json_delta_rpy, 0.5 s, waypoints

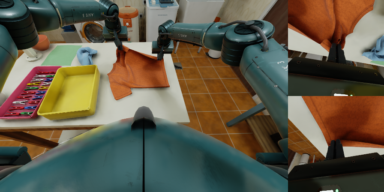R 684 -98 937, 34 2 -94, -1 100 2, 4. L 682 135 1010, 35 0 -94, -2 100 -1, 3. Base. Head 0 55. Camera 102 0 1354, 57 0 -82, 0 -100 0

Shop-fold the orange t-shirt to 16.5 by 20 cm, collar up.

{"right": {"position": {"x": -9.6, "y": 0.9, "z": -15.3}, "rotation": {"roll": 0.1, "pitch": 4.3, "yaw": 0.0}, "grip": 0.05}, "left": {"position": {"x": -46.3, "y": -1.7, "z": -36.7}, "rotation": {"roll": -0.3, "pitch": 10.8, "yaw": -0.1}, "grip": 0.01}, "base": {"forward": -0.1, "left": -0.1, "turn_left": 0.0}, "head": {"pan": -0.1, "tilt": 0.0}}
